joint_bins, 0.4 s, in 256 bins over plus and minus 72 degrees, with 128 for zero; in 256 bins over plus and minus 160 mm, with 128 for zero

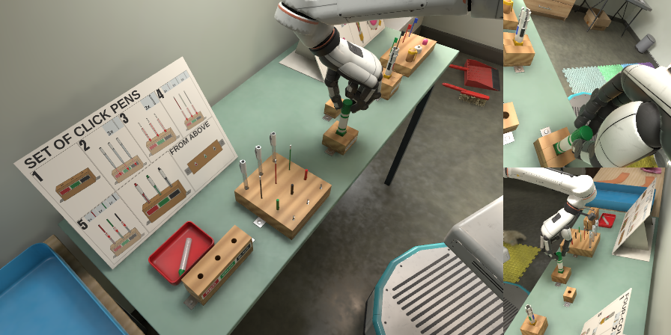R joints -34 30 76 -65 133 105, 545 239 147, 2 -1 -100, -49 -87 0, 15, tips 21 47 176, 33 83 178, 8 84 178, -15 60 80, -31 59 72. Torso joints 423. Camera 55 743 733, 57 -26 -78, -47 -88 -5

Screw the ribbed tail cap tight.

143 137 114 151 147 173 0 128 128 128 128 128 128 128 128 128 128 128 128 128 128 128 128
